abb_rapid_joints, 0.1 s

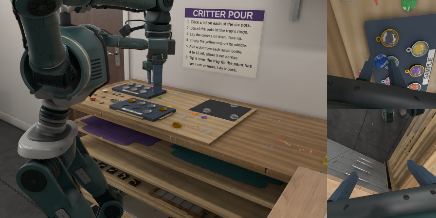R joints -11 129 34 122 -48 85 -135, 325 -260 302, 0 0 -100, 0 100 0, 110. L joints 107 94 -114 76 -90 83 -76, 329 648 74, 0 0 -100, -85 -52 -1, 31. Torso joints 413. Base. Camera 300 -1020 500, 5 94 -34, 100 -5 2
T_ROB_R: MoveAbsJ [-10.5,128.7,33.9,122.0,-47.9,84.7,-134.6], vmax, fine, tool0;
T_ROB_R: g_MoveTo 110.0;
T_ROB_L: MoveAbsJ [107.1,93.9,-114.1,76.5,-89.7,82.5,-75.6], vmax, fine, tool0;
T_ROB_L: g_MoveTo 30.9;
Set_torso [413.0];
Set_base [0.0,0.0,0.0];

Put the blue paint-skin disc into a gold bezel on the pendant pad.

T_ROB_R: MoveAbsJ [-10.4,128.8,34.0,121.7,-47.7,85.0,-134.7], vmax, fine, tool0;
T_ROB_L: MoveAbsJ [111.9,102.1,-114.8,93.4,-94.5,87.0,-51.5], vmax, fine, tool0;
T_ROB_L: g_MoveTo 27.5;
Set_torso [410.9];
Set_base [-0.2,-0.1,0.0];
